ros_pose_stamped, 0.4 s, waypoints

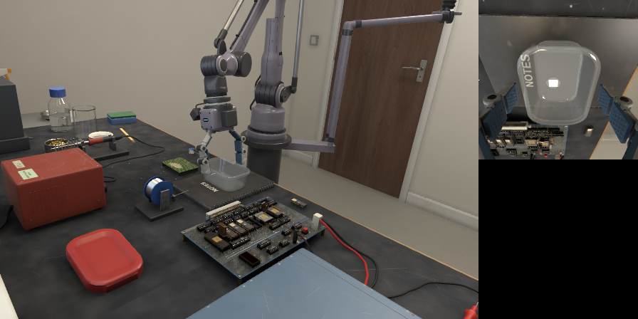R 320 -115 913, 15 15 -98, -71 71 0, 96. Camera 1088 -69 1237, -93 -1 -37, -4 100 6
pose: {position: {x: 0.3198, y: -0.1149, z: 0.9127}, orientation: {x: -0.381, y: 0.918, z: 0.043, w: 0.097}}
gripper: {position: 0.0963}

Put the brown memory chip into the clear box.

pose: {position: {x: 0.3196, y: -0.1099, z: 0.9427}, orientation: {x: -0.329, y: 0.940, z: 0.041, w: 0.088}}
